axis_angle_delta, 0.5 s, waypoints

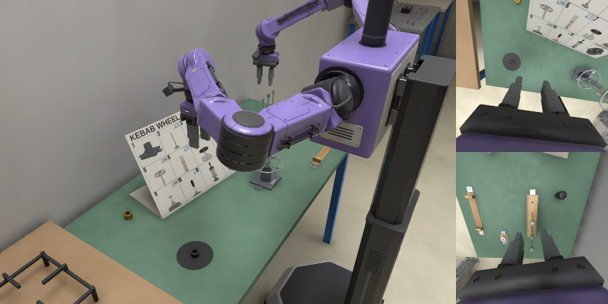R 506 -271 264, -1 0 -100, 98 22 0, 36. L 381 329 328, 1 1 -100, 0 -100 -1, 40. Base. Camera -180 1020 865, 47 -69 -55, -83 -56 0

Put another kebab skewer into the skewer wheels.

right position: 0.1 0.4 -7.2; rotation: -0.06 -0.23 -0.97 1.8
left position: 0.0 0.0 0.0
base: 0.0 0.0 0.0
